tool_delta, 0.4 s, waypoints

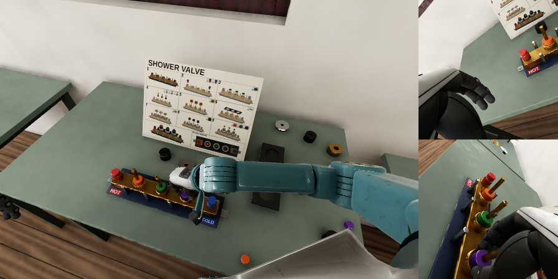R -70 551 256, 0 100 1, -80 0 60, 23, tips 15 27 124, 24 64 125, 5 65 125. L -421 426 116, 0 100 0, 8 0 -100, 53, tips 15 -13 124, 24 -81 125, 7 -81 126. Base. Head -19 50. Camera 621, 0 77 64, 100 0 0

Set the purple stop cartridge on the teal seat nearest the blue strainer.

R500500477500501500514t500494500i500509500m501509500 L595460500500500521508t500504500i500497500m500497500 B500500500
